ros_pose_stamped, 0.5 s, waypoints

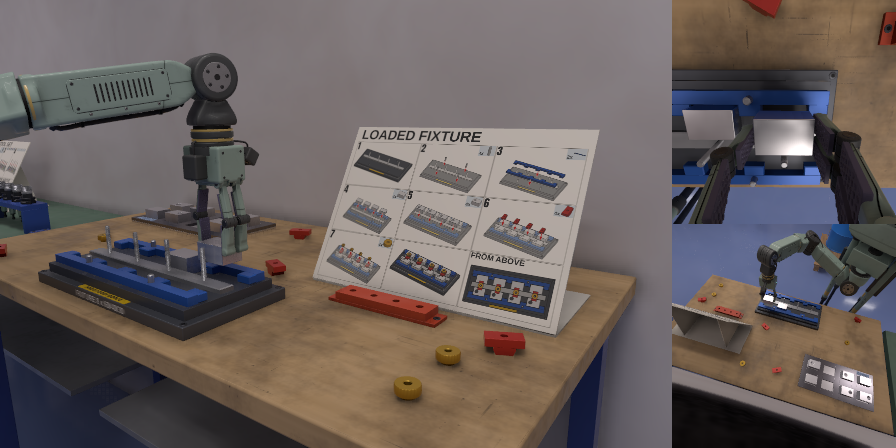R 649 -328 962, 0 0 -100, 42 -91 0, 60. Base. Camera 448 -1133 1164, 44 87 -22, 89 -46 -2
pose: {position: {x: 0.6494, y: -0.3284, z: 0.9623}, orientation: {x: 0.977, y: 0.215, z: -0.002, w: 0.001}}
gripper: {position: 0.0595}
base: {forward: 0.0000, left: 0.0000, turn_left: 0.000}

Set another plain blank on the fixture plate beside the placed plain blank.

pose: {position: {x: 0.6498, y: -0.3279, z: 0.9452}, orientation: {x: 0.976, y: 0.216, z: -0.001, w: 0.000}}
gripper: {position: 0.0499}
